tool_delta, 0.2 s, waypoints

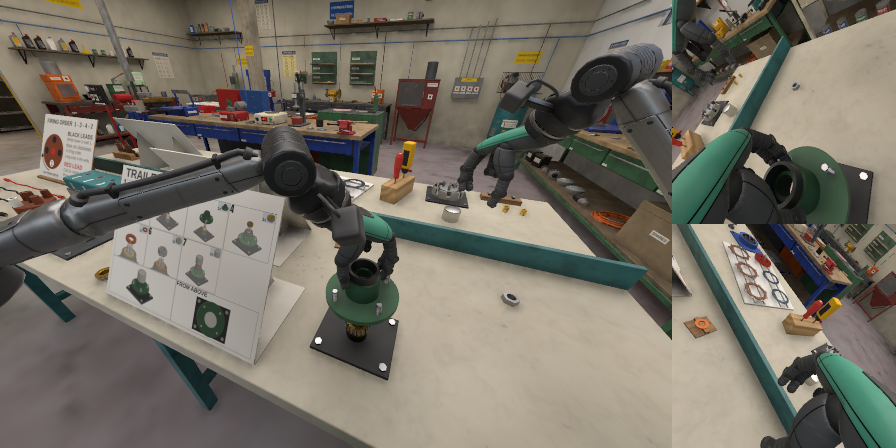R 290 181 414, -1 100 0, -16 0 99, 59, tips 15 10 124, 24 84 126, 7 84 125, -10 40 66, -21 39 59. L 50 264 262, -1 100 1, -90 -1 -43, 49, tips 15 -14 124, 24 -78 125, 6 -79 126, -10 -42 56, -22 -41 51. Base. Camera 430, 1 53 84, 100 -2 0

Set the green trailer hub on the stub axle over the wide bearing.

R500499499500500500501t500499500i500500499m500499500r500500500l500500500 L501500507500500500485t504456485i498523495m500523493r500500500l500500500 B500500500
